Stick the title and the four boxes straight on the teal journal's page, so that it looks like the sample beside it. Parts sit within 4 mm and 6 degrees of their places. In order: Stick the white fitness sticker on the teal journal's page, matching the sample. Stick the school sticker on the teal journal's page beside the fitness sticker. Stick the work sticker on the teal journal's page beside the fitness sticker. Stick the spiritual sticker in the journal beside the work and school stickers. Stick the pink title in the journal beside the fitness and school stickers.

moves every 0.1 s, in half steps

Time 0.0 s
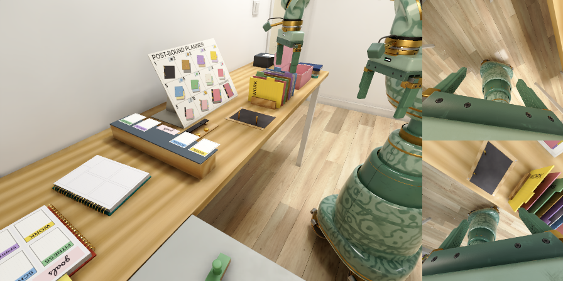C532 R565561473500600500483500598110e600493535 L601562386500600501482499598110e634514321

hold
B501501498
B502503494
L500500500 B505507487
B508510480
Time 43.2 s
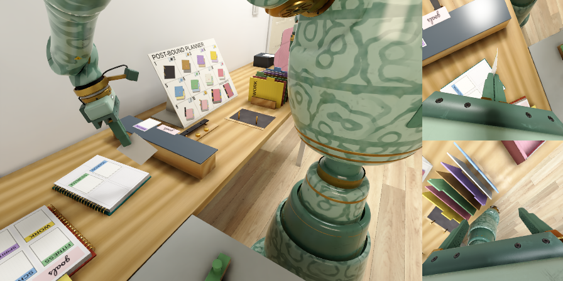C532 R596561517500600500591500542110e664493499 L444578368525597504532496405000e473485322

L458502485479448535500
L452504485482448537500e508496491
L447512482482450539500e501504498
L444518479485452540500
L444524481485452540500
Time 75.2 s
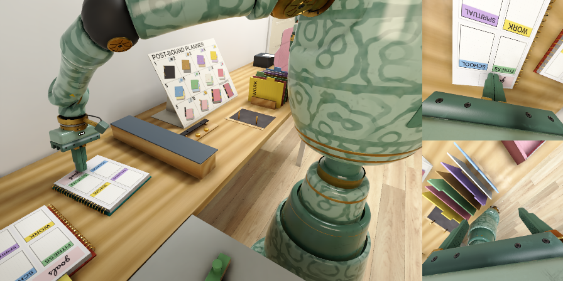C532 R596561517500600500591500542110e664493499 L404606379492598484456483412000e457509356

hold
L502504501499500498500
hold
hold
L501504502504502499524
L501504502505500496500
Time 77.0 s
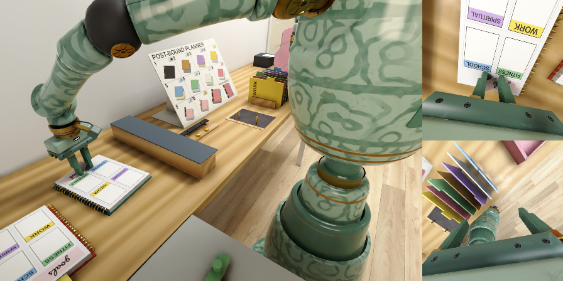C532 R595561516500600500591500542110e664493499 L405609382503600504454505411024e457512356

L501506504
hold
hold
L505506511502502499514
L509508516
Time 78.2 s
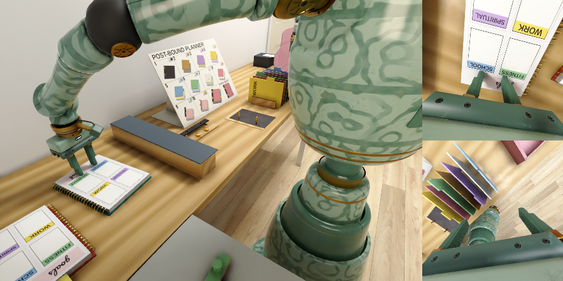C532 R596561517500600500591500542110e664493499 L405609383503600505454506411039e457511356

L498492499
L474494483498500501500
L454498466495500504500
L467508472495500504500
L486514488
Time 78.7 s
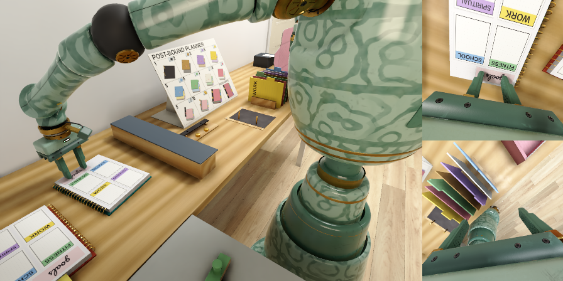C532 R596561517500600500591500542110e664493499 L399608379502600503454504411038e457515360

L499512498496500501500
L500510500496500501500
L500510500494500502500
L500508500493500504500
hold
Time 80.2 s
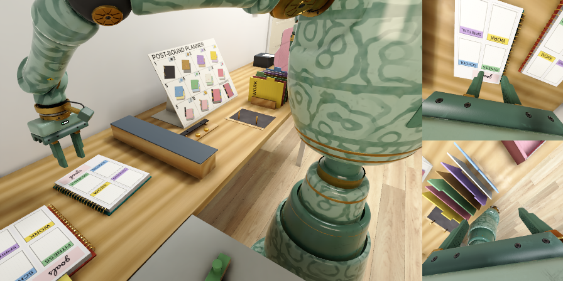C532 R595561517500600500591500542110e664493499 L407591370499600497454497411038e460496341

L560452441
L558456443e542444437
L539474461
hold
L502500499
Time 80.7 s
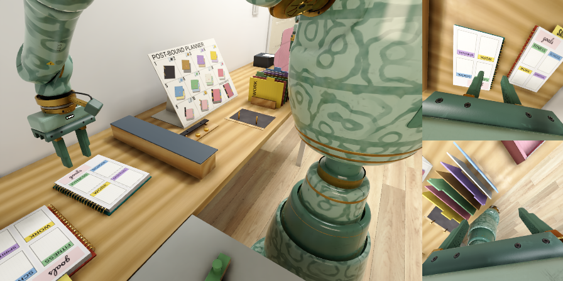C532 R596561516500600500591500542110e664493499 L418583359499600497454497411038e468484329

hold
hold
L501498498
hold
hold
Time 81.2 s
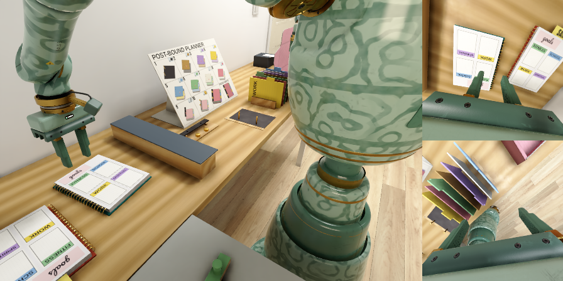C532 R596561517500600500591500542110e664493499 L418582359499600497454497411038e468484329

hold
hold
hold
hold
hold
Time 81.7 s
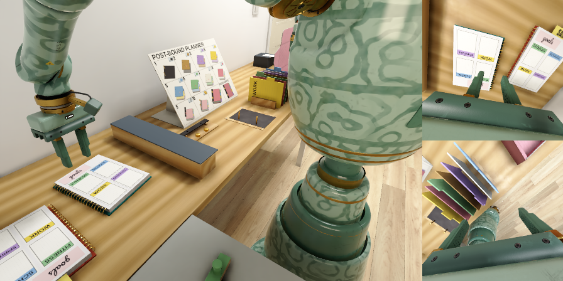C532 R596561517500600500591500542110e664493499 L418583359499600497454497411038e468484329

done
